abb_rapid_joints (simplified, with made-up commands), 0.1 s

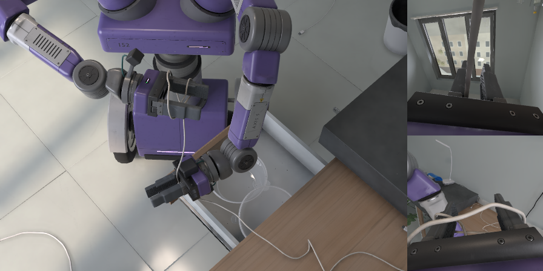R joints 29 57 64 99 38 23 49, 511 122 486, 17 98 -5, 92 -14 37, 66. L joints 8 65 -3 85 -77 -66 5, 624 19 261, 52 -85 0, 82 50 27, 22. Torso joints 172. Camera 1111 191 1410, -49 -5 -87, -6 100 -3
T_ROB_R: MoveAbsJ [29.0,56.7,63.8,99.3,37.7,23.1,49.3], v10, fine, tool0;
T_ROB_R: g_MoveTo 65.9;
T_ROB_L: MoveAbsJ [8.5,65.2,-2.9,85.1,-77.1,-66.1,4.6], v10, fine, tool0;
T_ROB_L: g_MoveTo 22.2;
Set_torso [172.3];

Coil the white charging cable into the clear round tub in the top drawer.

T_ROB_R: MoveAbsJ [29.6,57.3,67.0,98.4,28.8,22.5,34.8], v150, fine, tool0;
T_ROB_R: g_MoveTo 66.1;
